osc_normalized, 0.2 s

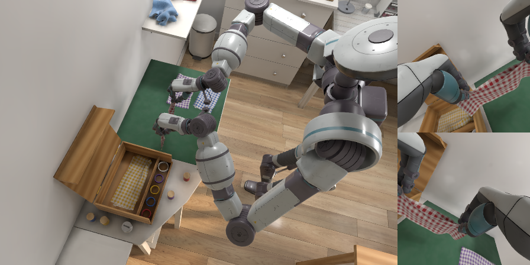R 692 -7 238, 29 3 -96, 95 5 30, 0, tips 20 43 154, 29 61 154, 6 60 154. L 683 176 239, 30 0 -95, -95 -2 -30, 0, tips 21 -45 154, 30 -62 155, 6 -60 154. Base. Camera 440 741 1328, 7 -49 -87, -95 -29 9

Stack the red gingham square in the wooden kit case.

[0.047, 0.126, 0.025, 0.000, 0.000, 0.000, 1.00, 0.000, 0.000, 0.000, 0.000, 0.000, 0.000, 0.000, 0.000, 0.000, 0.045, 0.124, 0.027, 0.000, 0.000, 0.000, 1.00, 0.000, 0.000, 0.000, 0.000, 0.000, 0.000, 0.000, 0.000, 0.000, 0.000, 0.000, 0.000]
